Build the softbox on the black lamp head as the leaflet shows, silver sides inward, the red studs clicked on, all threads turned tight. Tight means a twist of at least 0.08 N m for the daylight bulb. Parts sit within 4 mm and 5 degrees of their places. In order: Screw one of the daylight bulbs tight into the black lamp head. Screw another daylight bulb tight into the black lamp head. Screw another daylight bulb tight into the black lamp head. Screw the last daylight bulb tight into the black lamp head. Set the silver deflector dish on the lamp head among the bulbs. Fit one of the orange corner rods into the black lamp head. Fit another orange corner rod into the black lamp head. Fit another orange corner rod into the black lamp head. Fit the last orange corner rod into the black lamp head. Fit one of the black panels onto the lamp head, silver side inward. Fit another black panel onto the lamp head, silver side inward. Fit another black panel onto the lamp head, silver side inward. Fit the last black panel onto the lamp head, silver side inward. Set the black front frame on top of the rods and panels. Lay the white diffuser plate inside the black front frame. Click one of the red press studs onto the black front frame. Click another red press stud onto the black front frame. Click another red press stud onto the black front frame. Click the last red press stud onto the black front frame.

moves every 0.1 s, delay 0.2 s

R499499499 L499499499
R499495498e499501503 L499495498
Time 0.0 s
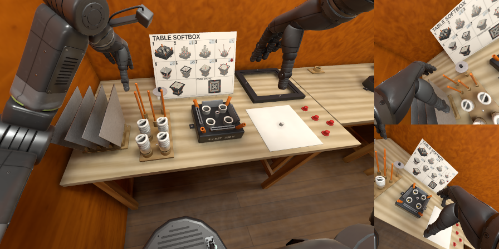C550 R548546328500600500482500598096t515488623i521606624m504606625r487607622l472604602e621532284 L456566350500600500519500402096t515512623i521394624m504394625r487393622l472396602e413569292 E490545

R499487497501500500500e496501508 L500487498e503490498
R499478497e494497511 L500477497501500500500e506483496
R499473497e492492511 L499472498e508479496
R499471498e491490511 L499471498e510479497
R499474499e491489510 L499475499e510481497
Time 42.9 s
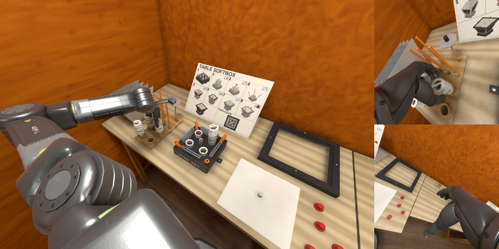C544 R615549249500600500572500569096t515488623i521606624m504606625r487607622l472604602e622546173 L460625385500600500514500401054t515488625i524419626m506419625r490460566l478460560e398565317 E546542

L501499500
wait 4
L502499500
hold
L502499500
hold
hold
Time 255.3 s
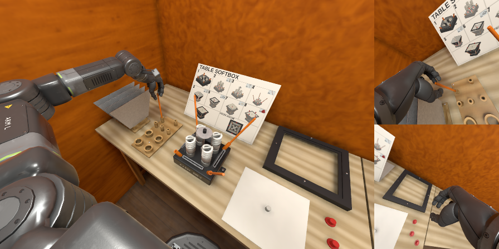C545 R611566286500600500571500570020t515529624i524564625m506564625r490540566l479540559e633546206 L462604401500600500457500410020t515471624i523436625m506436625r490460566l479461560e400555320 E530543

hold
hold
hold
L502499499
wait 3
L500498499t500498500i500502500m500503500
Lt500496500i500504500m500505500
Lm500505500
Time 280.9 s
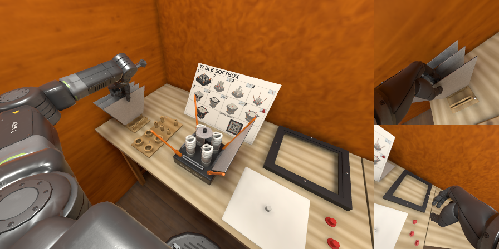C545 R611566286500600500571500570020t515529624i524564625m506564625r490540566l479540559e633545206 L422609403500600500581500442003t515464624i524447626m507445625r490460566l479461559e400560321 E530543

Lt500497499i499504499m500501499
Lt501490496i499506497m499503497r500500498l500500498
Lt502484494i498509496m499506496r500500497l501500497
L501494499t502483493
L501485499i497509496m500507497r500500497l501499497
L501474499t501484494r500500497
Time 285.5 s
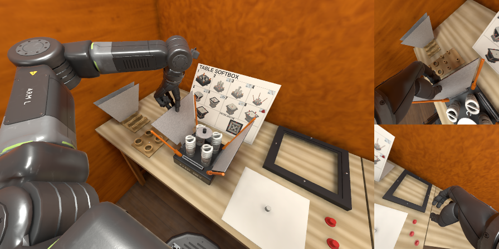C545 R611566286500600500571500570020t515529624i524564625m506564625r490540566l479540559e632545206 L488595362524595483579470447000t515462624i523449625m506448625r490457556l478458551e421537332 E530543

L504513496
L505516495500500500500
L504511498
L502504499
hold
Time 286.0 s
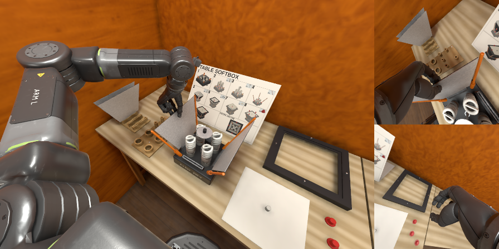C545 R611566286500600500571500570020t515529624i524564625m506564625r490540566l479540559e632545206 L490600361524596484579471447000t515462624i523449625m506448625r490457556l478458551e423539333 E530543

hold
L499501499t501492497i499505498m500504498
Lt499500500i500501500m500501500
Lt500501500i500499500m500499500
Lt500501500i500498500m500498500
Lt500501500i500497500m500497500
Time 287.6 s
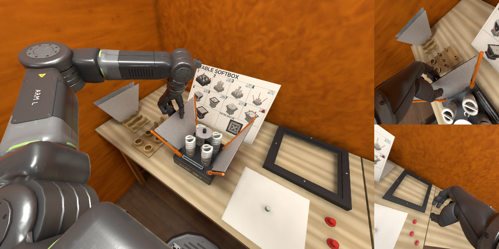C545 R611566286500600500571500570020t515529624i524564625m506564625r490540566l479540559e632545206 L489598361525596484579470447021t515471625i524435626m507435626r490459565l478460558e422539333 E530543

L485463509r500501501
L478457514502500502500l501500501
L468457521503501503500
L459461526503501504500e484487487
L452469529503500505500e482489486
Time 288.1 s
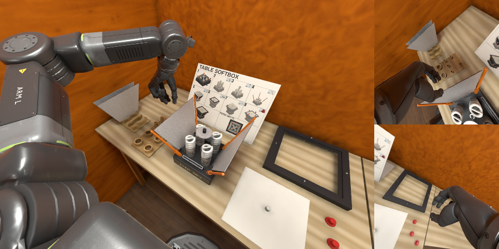C545 R611566286500600500571500570020t515529624i524564625m506564625r490540566l479540559e632545206 L478579369521597486580474446022t515472624i524435626m507435625r490460566l479460559e417534329 E530543

L449476531503500505500e482495487
L447484533504501505500e483503490
L447490534504501506500
L446497534505501506500
L447504534505500506500
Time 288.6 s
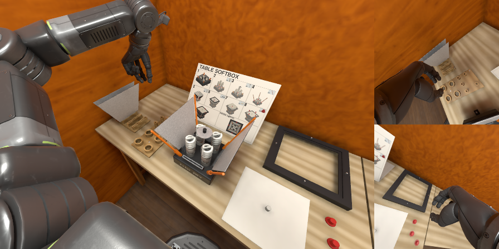C545 R611566286500600500571500570020t515529624i524564625m506564625r490540566l479540559e633545206 L454570383514599490581483444022t515472624i524435626m507435625r490460566l479460559e409532323 E530543

L447512533504500506500
L449518532504501505500
L450524531504501504500
L452530530504500504500
L459537526503500504500
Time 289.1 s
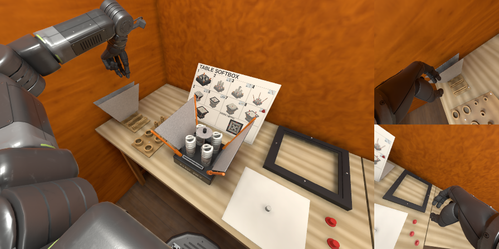C545 R611566286500600500571500570020t515529624i524564625m506564625r490540566l479540559e633545206 L428576400506600496581493442022t515472624i524435626m507435625r490460566l479460559e403539321 E530543

L470545520503501504500e497512500
L482546512503501503500e498510501
L491541505
L498533501
L501528500
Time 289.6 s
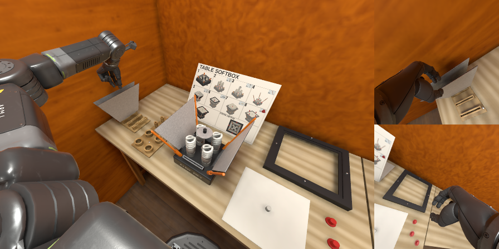C545 R611566286500600500571500570020t515529624i524564625m506564625r490540566l479540559e633545206 L413597409500600499581499442022t515472624i524435626m507435625r490460566l479460559e402545321 E530543

L502523499
L501518499
L501512499
hold
L501501499
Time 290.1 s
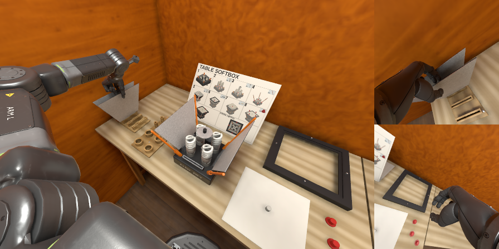C545 R611566286500600500571500570020t515529624i524564625m506564625r490540566l479540559e633545206 L413609409500600500581500442021t515472624i524435626m507436625r490460566l479460559e402548322 E530543

hold
Lm500498500
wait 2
Lt500495500i500506500m500504501
hold
Lt500495500i500506500
Lt500495500i500506500m500506500
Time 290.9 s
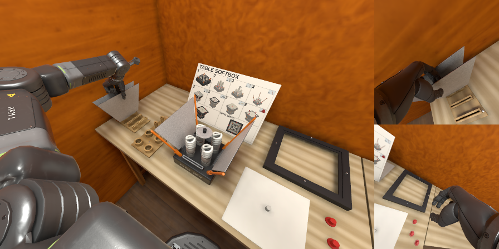C545 R611566286500600500571500570020t515529624i524564625m506564625r490540566l479540559e633545206 L413609409500600500581500442015t515468625i524439626m507438626r490460566l479460559e402548322 E530543

Lt500495500i500506500m500506500
Lt500495500i500507500m500506500
Lt500495500i500506500m500506500
Lt500495500
L500493499t500496498i499504498m500502498
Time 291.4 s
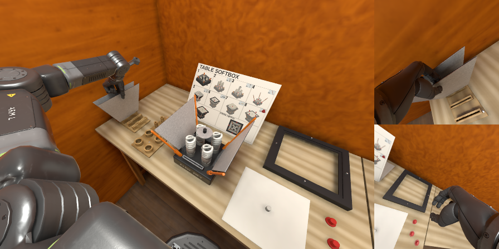C545 R611566286500600500571500570020t515529624i524564625m506564625r490540566l479540559e633545206 L413609409500600500581499442001t515462625i524447626m507446626r490460566l479460559e403548322 E530543

L500484499t501489496i498506498m499504497r500499498l500500499
L501472499t502483492i497509496m499507495r500500497l500500497
L502463499500502500500t502482493
L507453498499507499500i497510496m499508497r500500497
L515445497499513499500r500500497l501499498
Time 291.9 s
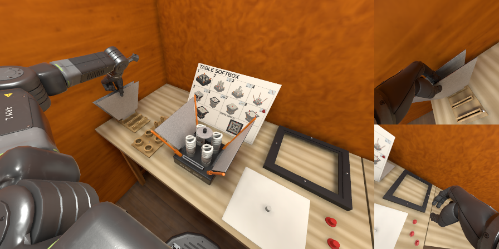C545 R611566286500600500571500570020t515529624i524564625m506564625r490540566l479540559e633545206 L413602409501600500581499441000t515461624i524448626m506447625r490460564l479460557e402546321 E530543

L528442494498517498500i498510496l501499498
L540444492497519497500m500507496r500500497l501499498
L550451491497520497500l500500498e511479504
L557458490497520498500
L562464489497520498500r500499497l500500498
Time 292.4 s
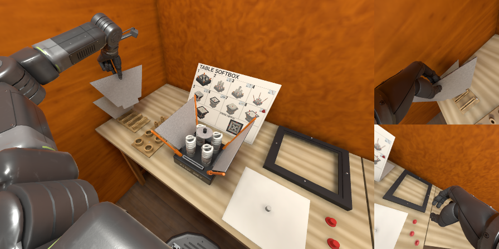C545 R611566286500600500571500570020t515529624i524564625m506564625r490540566l479540559e633545206 L426576407504600496564495423000t515461624i524449626m506448625r490460560l479459554e404540321 E530543

L563469488496519498500
L564471488496519498500
L565472488497518499500r500499499l500499499e530479511
L565475487497518499500e532479510
L566477486497517499500e535481510
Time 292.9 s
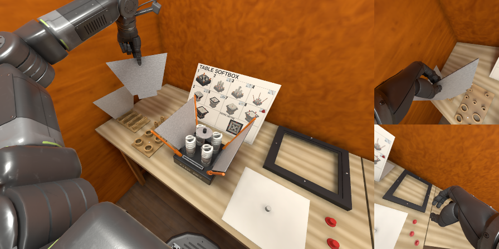C545 R611566286500600500571500570020t515529624i524564625m506564625r490540566l479540559e633545206 L456560402504599489534488407000t515461624i524449626m506447625r490459557l479459552e415530326 E530543

L567480485496518499500r499498499e538485510
L567484485496517499500e541486509
L568491484496518499500e542489508
L568497483497519499500e542493508
L567505481497519500500e541498507
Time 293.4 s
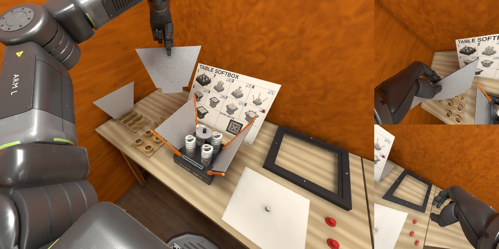C545 R611566286500600500571500570020t515529624i524564625m506564625r490540566l479540559e632545206 L489551395500598482505482402000t515461624i524449626m506447625r490457556l478458551e435522331 E530543

L565512480496520500500e541502507
L563519478496521500500e540506507
L560526478496521500500e538510506
L553536476496520501500e533515506
L542544476497519501500e523519507
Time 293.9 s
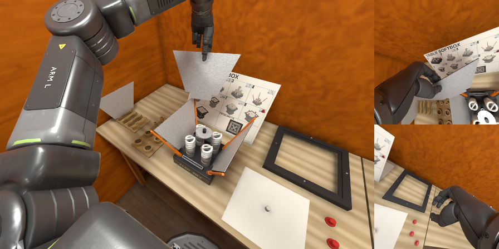C545 R611566286500600500571500570020t515529624i524564625m506564625r490540566l479540559e632545206 L522556386492597476471475407000t515461624i524449626m506447625r490457556l478458551e455524335 E530543

L528548477497517501500e510522507
L513547480498514501500e500520507
L502539485498509500500
L496527490499504500500
L496515495
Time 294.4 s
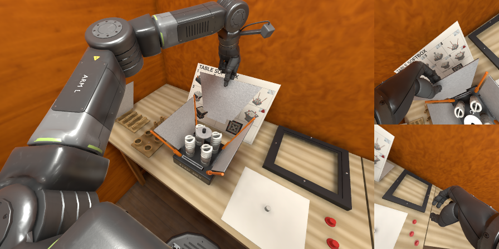C545 R611566286500600500571500570020t515529624i524564625m506564625r490540566l479540559e632545206 L538580374482595475446469422000t515461624i524449626m506447625r490457556l478458551e460533338 E530543

L497506498
hold
L499499499
hold
L499498499500501500500
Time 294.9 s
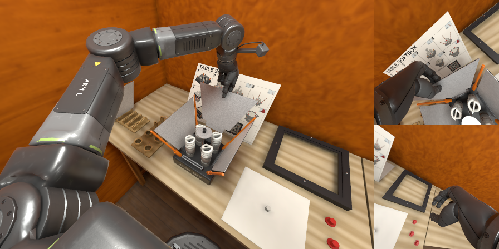C545 R611566286500600500571500570020t515529624i524564625m506564625r490540566l479540559e632545206 L537585373482595475445469422000t515461624i524449626m506447625r490457556l478458551e458535339 E530543

hold
hold
hold
L497504498502498499500
L496509496504496499500
L494511495504495499500
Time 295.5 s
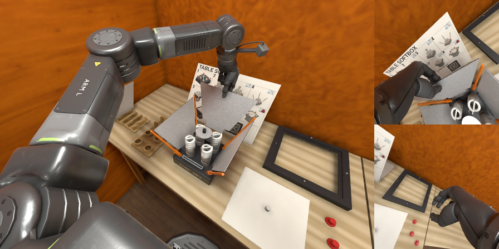C545 R611566286500600500571500570020t515529624i524564625m506564625r490540566l479540559e632545206 L537586373483596476446470421000t515461624i524449626m506447625r490457556l478458551e457535339 E530543

L495510495503497499500
L496510496501498499500
L497510496
L497509496
L497509496t503482493
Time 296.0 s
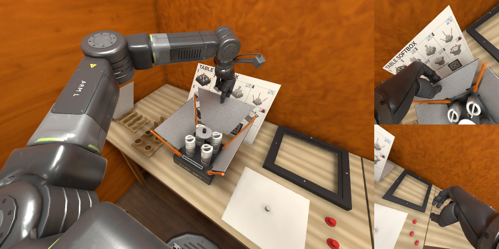C545 R611566286500600500571500570020t515529624i524564625m506564625r490540566l479540559e632545206 L536591371485596478449474418000t515461624i524449626m506447625r490457556l478458551e454537339 E530543

L496510496
L496511496
L496512496
L496512496e497501500
L497511496e497501500
